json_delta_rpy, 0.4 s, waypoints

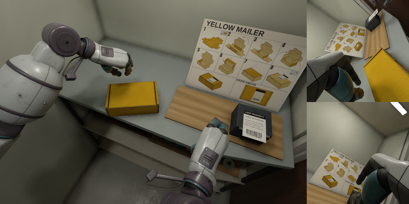R 577 -315 1009, 70 -28 -65, 56 -35 75, 16, tips 21 32 153, 23 83 155, 9 54 93. L 795 23 1008, 39 1 -92, -25 96 -9, 1, tips 22 -42 153, 24 -73 155, 9 -55 93. Base. Camera 337 -177 1463, 58 9 -81, 14 -99 -1

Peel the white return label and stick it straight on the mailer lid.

{"right": {"position": {"x": -41.3, "y": -105.0, "z": -37.5}, "rotation": {"roll": 0.4, "pitch": -22.8, "yaw": -13.3}, "thumb": {"thumb_x": 0.1, "thumb_y": -0.2, "thumb_z": 0.3}, "index": {"index_x": -0.3, "index_y": -0.2, "index_z": 0.0}, "middle": {"middle_x": -0.2, "middle_y": 0.0, "middle_z": 0.4}}, "left": {"position": {"x": -0.4, "y": 0.0, "z": -0.3}, "thumb": {"thumb_x": -0.1, "thumb_y": -0.7, "thumb_z": 0.1}, "index": {"index_x": 0.0, "index_y": 0.1, "index_z": 0.0}, "middle": {"middle_x": -0.3, "middle_y": 0.0, "middle_z": 0.3}}, "base": {"forward": -0.1, "left": 0.0, "turn_left": 0.0}}
